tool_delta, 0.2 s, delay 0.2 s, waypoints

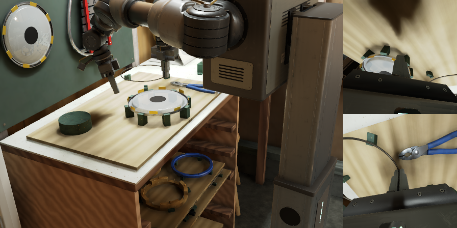R -47 597 1643, 0 100 0, 87 0 -49, 2. L -230 567 1405, 28 96 -3, -13 7 99, 0. Base. Camera 1576, -2 43 90, 100 4 0

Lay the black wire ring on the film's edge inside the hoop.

R457537463500500502498 L499500500500500499500 B500500500
